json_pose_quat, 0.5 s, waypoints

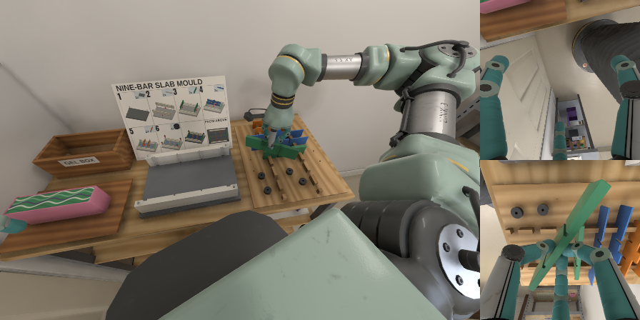R 389 -322 154, 0 1 -100, 65 -76 -1, 7, tips 0 -16 146, 6 7 143, -6 7 143. L 314 302 300, 0 0 -100, 0 -100 0, 142, tips 0 82 147, 71 -41 147, -71 -41 147. Base. Head -28 50. Camera 92 -37 541, 56 -30 -77, -47 -88 0
{"right": {"position": [0.389, -0.322, 0.154], "rotation": [0.005, -0.938, -0.346, -0.004], "gripper": 0.007, "thumb": [0.000, -0.016, 0.146], "index": [0.006, 0.007, 0.143], "middle": [-0.006, 0.007, 0.143]}, "left": {"position": [0.314, 0.302, 0.300], "rotation": [0.001, -1.000, 0.000, 0.001], "gripper": 0.142, "thumb": [0.000, 0.082, 0.147], "index": [0.071, -0.041, 0.147], "middle": [-0.071, -0.041, 0.147]}, "base": [0.000, 0.000, 0.000], "head": [-0.493, 0.876]}

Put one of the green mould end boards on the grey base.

{"right": {"position": [0.420, -0.223, 0.155], "rotation": [0.020, -0.999, -0.035, -0.008], "gripper": 0.000, "thumb": [0.000, -0.002, 0.139], "index": [-0.003, -0.003, 0.135], "middle": [0.004, -0.003, 0.135]}, "left": {"position": [0.315, 0.302, 0.299]}}
